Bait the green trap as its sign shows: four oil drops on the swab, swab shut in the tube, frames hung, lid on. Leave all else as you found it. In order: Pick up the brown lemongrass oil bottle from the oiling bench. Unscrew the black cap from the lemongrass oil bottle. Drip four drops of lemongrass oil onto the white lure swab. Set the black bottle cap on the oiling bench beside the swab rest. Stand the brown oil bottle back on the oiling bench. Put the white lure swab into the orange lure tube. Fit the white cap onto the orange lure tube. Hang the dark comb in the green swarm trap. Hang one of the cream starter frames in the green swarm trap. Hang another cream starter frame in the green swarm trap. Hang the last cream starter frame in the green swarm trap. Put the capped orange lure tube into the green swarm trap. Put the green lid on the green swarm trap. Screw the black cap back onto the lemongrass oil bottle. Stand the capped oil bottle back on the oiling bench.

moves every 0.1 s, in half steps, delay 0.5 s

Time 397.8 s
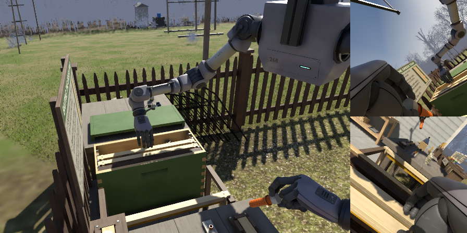C527 R468666506506599485535484408032t515524624i523570626m505571625r487570622l468566609e528604558 L567619371441569542548572449016t514469624i522440624m505437625r488457556l472460551e670602383

R534498400t500499500r500501500l500501500
R534498400
R534498398498502500500m500501500l500501500
R533498402
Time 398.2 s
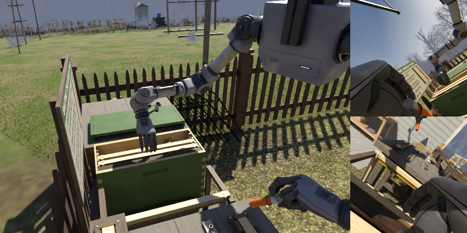C527 R474663486506599484534483407031t515524624i522570626m505570625r487570622l467570609e533611547 L567619371441569542548571449016t514469624i522440624m505437625r488457556l472460551e670602383

R533498402498502500500t500499500i500501500r500501500l500501500
R534496398l500501500
R534498398i500501500m500501500r500501500l500501500
R533504402498502502500l500501500
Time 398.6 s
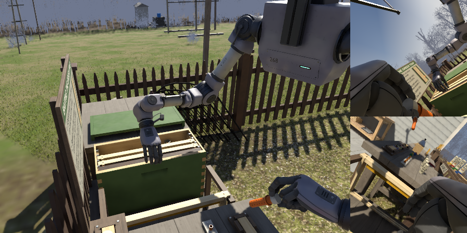C527 R482663464506598483533482407032t515523624i523571626m505571626r487571622l467571609e539617530 L567619371441569542548571449016t514469624i522440624m505437625r488457556l472460551e670602383

R530510408
R528530422t500499500
R521544437
R515534462
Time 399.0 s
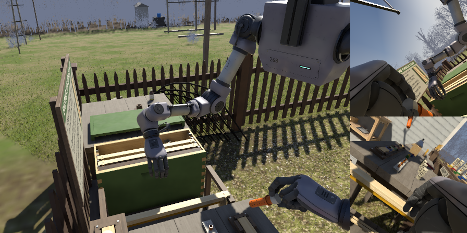C527 R489662443507598482532480407034t515522624i523571626m505571626r487572622l467572609e545618511 L567619371441569542548571449016t514469624i522440624m505437625r488457556l472460551e670602383

hold
hold
Lt506465485
R500504500
